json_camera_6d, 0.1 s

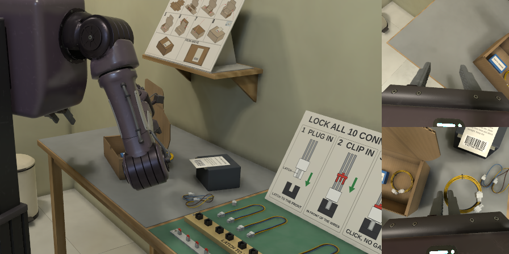R -120 75 1503, 27 79 55, 70 23 -68, 9. L -456 -25 1734, 26 58 77, 93 7 -36, 60. Base. Camera 1452, 3 -95 -30
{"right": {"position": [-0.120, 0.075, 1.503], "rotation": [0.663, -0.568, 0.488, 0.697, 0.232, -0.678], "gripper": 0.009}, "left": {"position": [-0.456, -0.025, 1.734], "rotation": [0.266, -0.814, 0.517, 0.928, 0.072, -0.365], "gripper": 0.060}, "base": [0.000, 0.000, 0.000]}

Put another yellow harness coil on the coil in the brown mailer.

{"right": {"position": [-0.153, 0.064, 1.543], "rotation": [0.665, -0.563, 0.490, 0.699, 0.236, -0.675], "gripper": 0.000}, "left": {"position": [-0.456, -0.025, 1.735], "rotation": [0.266, -0.814, 0.517, 0.928, 0.071, -0.365], "gripper": 0.060}, "base": [0.000, 0.000, 0.000]}
